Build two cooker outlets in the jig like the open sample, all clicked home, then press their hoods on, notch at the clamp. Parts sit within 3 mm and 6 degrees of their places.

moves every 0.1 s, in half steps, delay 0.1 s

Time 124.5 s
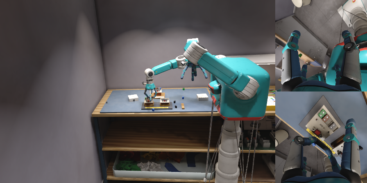C522 R514690683501600499600499492037t500475622i582500619m500525622r425500622e585621694 L580613568494587450510550586126t500573623i573500623m500427623r427500623e571565524

R479516506
Ri499500500m500452455
Ri501500499
hold
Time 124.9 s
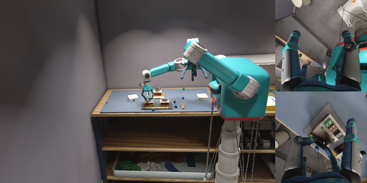C522 R510693684500600500600500492037t500475622i582500619m500525622r425500622e580624686 L580613568494587450510550586126t500573623i573500623m500427623r427500623e571565524

Ri498500501
hold
hold
R504496501
hold
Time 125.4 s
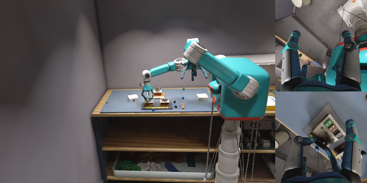C522 R510693684500600500600500492037t500475622i580500620m500525622r425500622e580624686 L580613568494587450510550586126t500573623i573500623m500427623r427500623e571565524

hold
hold
R504500503500500498500
R503504505502502498500
R504510503
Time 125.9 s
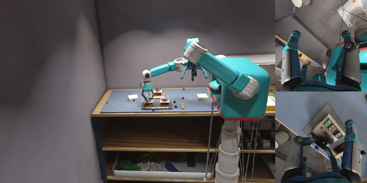C522 R510693684501600500600499492037t500475622i580500620m500525622r425500622e581624686 L580613568494587450510550586126t500573623i573500623m500427623r427500623e571565524

R502512500
R502512500
R502512500
hold
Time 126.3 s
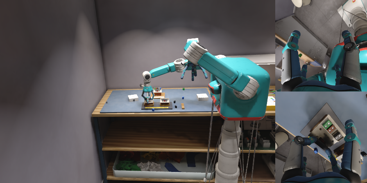C522 R510696685501600501600499491037t500475622i580500620m500525622r425500622e580626686 L580613568494587450510550586126t500573623i573500623m500427623r427500623e571565524

hold
R500502500
hold
hold
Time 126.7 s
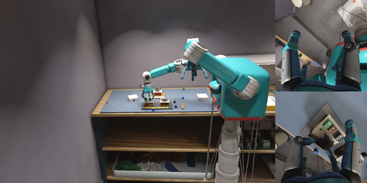C522 R510697685501600501600499491037t500476622i580500620m500526622r425500622e580626685 L581613568494587450510550586126t500573623i573500623m500427623r427500623e571565524

R502510500
R504518501
R504524501
R504530501500500498500
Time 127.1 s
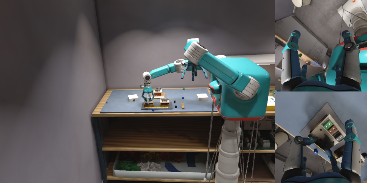C522 R510697685500600501600500491036t500476621i580500620m500525622r425500622e580627685 L581613568494587450510550586126t500573623i573500623m500427623r427500623e571565524

hold
R506526501i499500500m500452457
R504512501
R502498500
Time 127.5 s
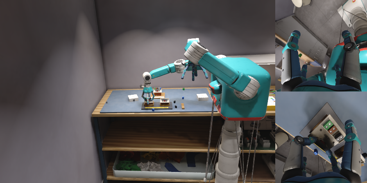C522 R510698685500600501600500491036t500476621i579500621m500525621r425500622e580627684 L581613568494587450510550586126t500573623i573500623m500427623r427500623e571565524

R502494500t500536474i497500501
R502492500
R502490500
hold
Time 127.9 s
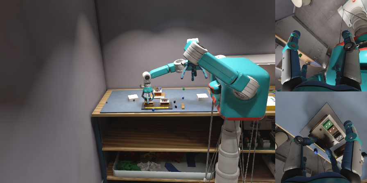C522 R510697685501600501600499491036t500476621i576500621m500526622r425500622e580626685 L580613568494587450510550586126t500573623i573500623m500427623r427500623e571565524

hold
hold
hold
R502500498t500529482m500458470
R502502498t500511496m500483494
